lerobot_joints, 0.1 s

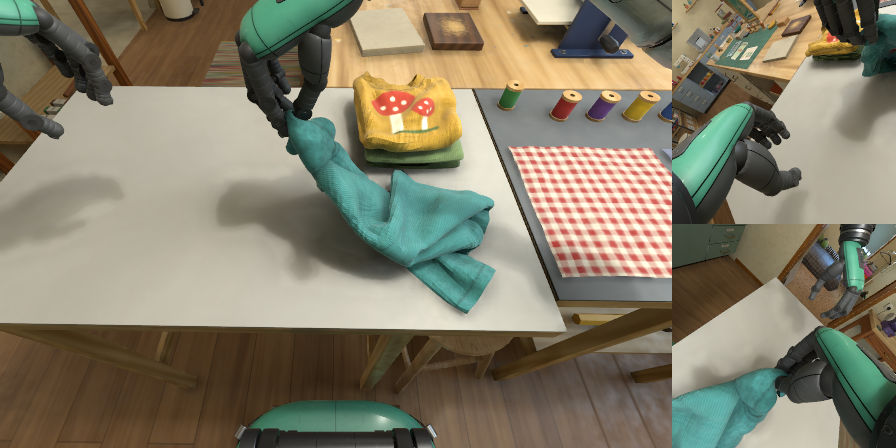R joints 91 29 -64 102 104 -76 -26, 427 49 1030, 0 7 -100, -13 99 7, 0, tips 15 39 125, 21 53 126, 5 49 127, -13 47 122, -28 48 109. L joints 98 93 -67 128 99 -64 6, 435 273 1041, 8 -5 -100, -85 52 -9, 42, tips 15 -19 124, 21 -75 126, 4 -75 125, -13 -75 121, -28 -78 110. Torso joints 205. Base. Head 0 46. Camera 153 0 1240, 56 0 -83, 0 -100 0
{"right_j1.pos": 91.2, "right_j2.pos": 29.3, "right_j3.pos": -63.8, "right_j4.pos": 102.1, "right_j5.pos": 104.4, "right_j6.pos": -75.9, "right_j7.pos": -26.1, "right_grip.pos": 0, "right_thumb_x.pos": 15.1, "right_thumb_y.pos": 39.4, "right_thumb_z.pos": 124.8, "right_index_x.pos": 21.3, "right_index_y.pos": 52.5, "right_index_z.pos": 126.0, "right_middle_x.pos": 4.5, "right_middle_y.pos": 49.4, "right_middle_z.pos": 126.7, "right_ring_x.pos": -12.8, "right_ring_y.pos": 46.9, "right_ring_z.pos": 121.9, "right_little_x.pos": -28.0, "right_little_y.pos": 48.5, "right_little_z.pos": 109.3, "left_j1.pos": 97.8, "left_j2.pos": 93.4, "left_j3.pos": -67.5, "left_j4.pos": 128.4, "left_j5.pos": 98.9, "left_j6.pos": -63.7, "left_j7.pos": 6.2, "left_grip.pos": 44, "left_thumb_x.pos": 15.1, "left_thumb_y.pos": -18.6, "left_thumb_z.pos": 124.2, "left_index_x.pos": 20.9, "left_index_y.pos": -75.5, "left_index_z.pos": 125.6, "left_middle_x.pos": 3.9, "left_middle_y.pos": -75.3, "left_middle_z.pos": 125.2, "left_ring_x.pos": -12.6, "left_ring_y.pos": -75.4, "left_ring_z.pos": 121.2, "left_little_x.pos": -27.9, "left_little_y.pos": -77.9, "left_little_z.pos": 109.6, "t1.pos": 204.6, "forward.pos": 0.0, "left.pos": 0.0, "turn_left.pos": 0.0, "pan.pos": -0.1, "tilt.pos": 45.9}

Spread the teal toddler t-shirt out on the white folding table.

{"right_j1.pos": 92.9, "right_j2.pos": 28.5, "right_j3.pos": -64.3, "right_j4.pos": 102.1, "right_j5.pos": 104.5, "right_j6.pos": -74.3, "right_j7.pos": -22.9, "right_grip.pos": 0, "right_thumb_x.pos": 21.3, "right_thumb_y.pos": 83.1, "right_thumb_z.pos": 98.5, "right_index_x.pos": 18.8, "right_index_y.pos": 27.9, "right_index_z.pos": 113.1, "right_middle_x.pos": 5.1, "right_middle_y.pos": 34.2, "right_middle_z.pos": 117.8, "right_ring_x.pos": -12.8, "right_ring_y.pos": 47.2, "right_ring_z.pos": 121.9, "right_little_x.pos": -27.9, "right_little_y.pos": 49.2, "right_little_z.pos": 109.3, "left_j1.pos": 97.8, "left_j2.pos": 93.4, "left_j3.pos": -67.4, "left_j4.pos": 128.4, "left_j5.pos": 98.9, "left_j6.pos": -63.8, "left_j7.pos": 6.2, "left_grip.pos": 44, "left_thumb_x.pos": 15.2, "left_thumb_y.pos": -18.3, "left_thumb_z.pos": 124.2, "left_index_x.pos": 20.8, "left_index_y.pos": -75.5, "left_index_z.pos": 125.6, "left_middle_x.pos": 3.9, "left_middle_y.pos": -75.4, "left_middle_z.pos": 125.2, "left_ring_x.pos": -12.6, "left_ring_y.pos": -75.5, "left_ring_z.pos": 121.2, "left_little_x.pos": -27.9, "left_little_y.pos": -78.1, "left_little_z.pos": 109.6, "t1.pos": 204.4, "forward.pos": 0.0, "left.pos": 0.0, "turn_left.pos": 0.0, "pan.pos": 0.0, "tilt.pos": 45.9}
